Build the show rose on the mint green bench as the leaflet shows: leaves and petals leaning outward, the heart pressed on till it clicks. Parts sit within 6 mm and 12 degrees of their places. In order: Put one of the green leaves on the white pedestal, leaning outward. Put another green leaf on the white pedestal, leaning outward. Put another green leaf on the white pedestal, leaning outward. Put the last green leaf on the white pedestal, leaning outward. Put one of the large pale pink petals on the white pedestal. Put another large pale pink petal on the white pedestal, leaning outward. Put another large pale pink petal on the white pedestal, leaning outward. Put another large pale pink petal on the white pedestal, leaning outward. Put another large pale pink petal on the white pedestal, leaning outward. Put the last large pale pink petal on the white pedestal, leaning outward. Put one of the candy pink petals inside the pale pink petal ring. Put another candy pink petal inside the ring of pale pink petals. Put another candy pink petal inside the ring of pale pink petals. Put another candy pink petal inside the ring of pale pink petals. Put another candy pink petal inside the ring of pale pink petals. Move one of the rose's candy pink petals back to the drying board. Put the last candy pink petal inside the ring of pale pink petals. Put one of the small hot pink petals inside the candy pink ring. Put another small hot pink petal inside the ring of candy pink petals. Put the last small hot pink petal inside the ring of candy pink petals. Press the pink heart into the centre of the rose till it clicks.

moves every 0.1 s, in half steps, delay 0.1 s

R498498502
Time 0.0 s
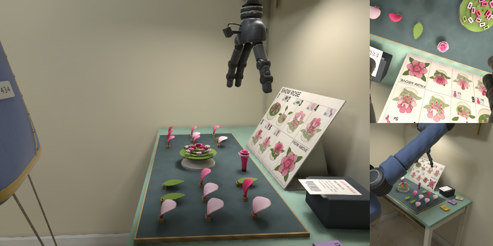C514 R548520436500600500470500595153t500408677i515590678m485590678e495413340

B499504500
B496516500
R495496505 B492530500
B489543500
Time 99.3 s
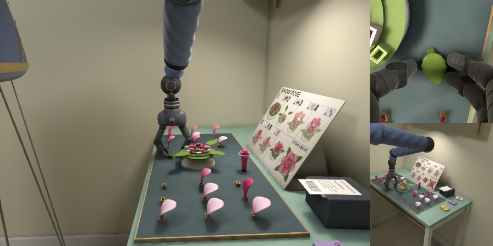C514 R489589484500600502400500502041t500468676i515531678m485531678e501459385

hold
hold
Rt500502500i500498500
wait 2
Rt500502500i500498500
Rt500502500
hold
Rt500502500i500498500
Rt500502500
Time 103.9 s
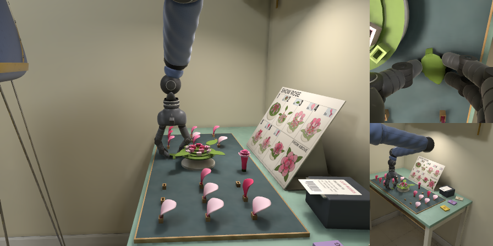C514 R488589484500600502400500502030t500475677i515524678m485531678e501459385

R498482500
R498470500500498500500
R500458500502496500500
R502448498507488504500e504470464
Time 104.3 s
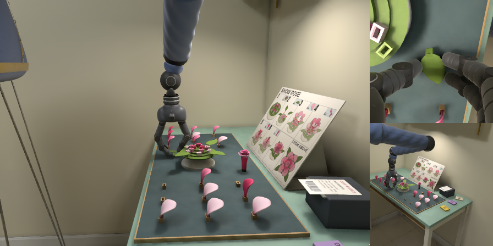C514 R488584483500600503400500501030t500475677i515524678m485531678e501457384

R505446497513480505500e502470443
R508448493517476508500e499472436
R509456494517474508500
R516466493519474508500
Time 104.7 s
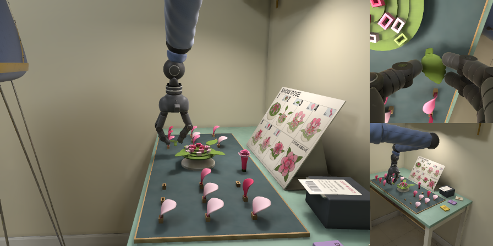C514 R490574482496599512401497486030t500475677i515524678m485531678e502451374

R518482492518474510500
R523492489516474512500
R525498487516474512500
R523500489514476511500
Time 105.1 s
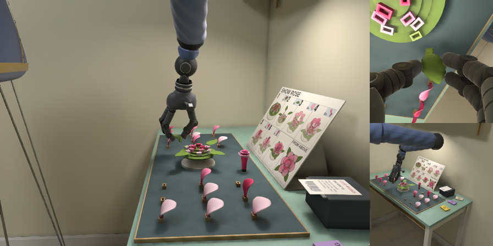C514 R494570481485596522406493466030t500475677i515524678m485531678e500449362

R521500490512478509500
R513498495509486506500
R507498497505492503500
hold
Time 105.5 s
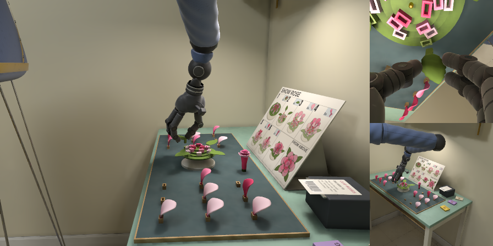C514 R498571479476593527412491453030t500475677i515524678m485531678e499450357

hold
R498498500
hold
hold
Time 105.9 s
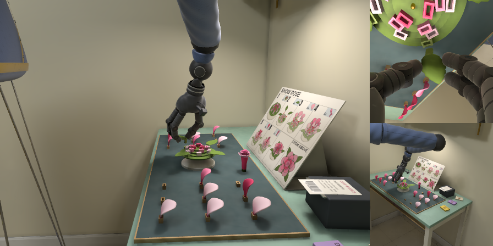C514 R498571478476593527413491452030t500475677i515524678m485531678e499450357

hold
R498500502505500497500
R500502500507502495500
R500506498507502495500
R498510500507502495500
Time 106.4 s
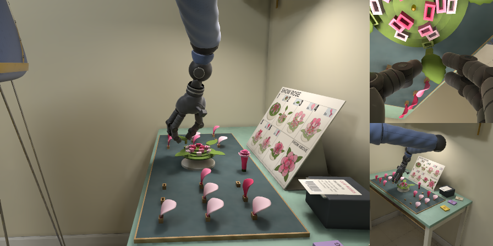C514 R499571478477593530412494452030t500475677i515524678m485531678e498451354

R498512500
R498512502
R497512503500500498500
R497510503498500498500
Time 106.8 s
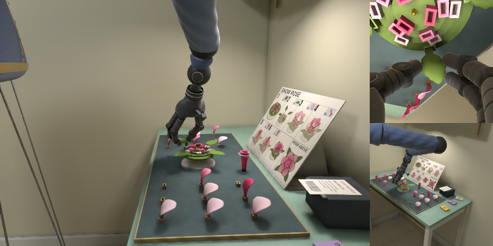C514 R499574478479592533412497453030t500475677i515524678m485531678e497453352

R498506502497500497500
R498504500
hold
hold
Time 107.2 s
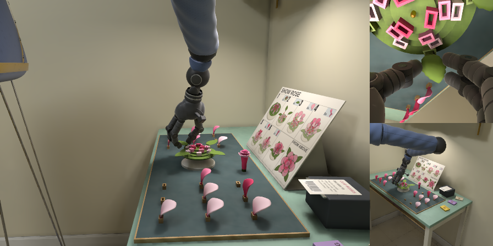C514 R499576478481593532412498453030t500476677i515524678m485531678e497454353

Rt500502500
hold
Ri500498499
R496498501t500501500i500499500
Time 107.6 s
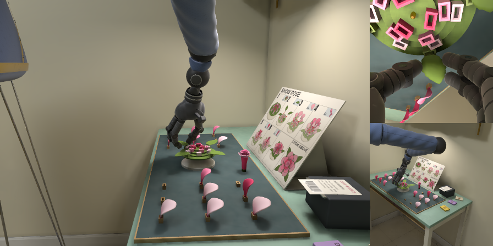C514 R499576478481593532412498453030t500476678i515524678m485531678e497454353

Rt500499500i500501500m500501500
Rt500497500i500502500m500503500
Rt500496499i500504500m500504500
R496498501m500501500
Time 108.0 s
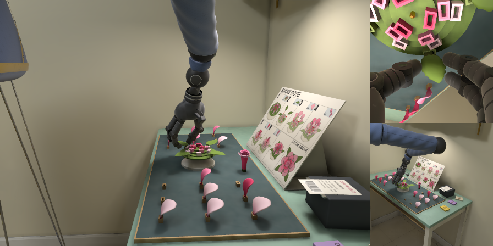C514 R499576478481593532412498453032t500474678i515525678m485532678e497454353

Rt500495499m500498500
R498492502t500497500m500495500
R498486502
R498474502500502500500
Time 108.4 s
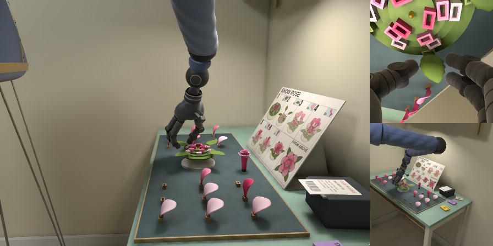C514 R499576478481593532412498453038t500469677i515528678m485532678e497454353

R499464506500508500500t500501500e501482494
R505456526496534501500e503488505
R508456547493564503500e504500517
R508474557491580502500e506516532
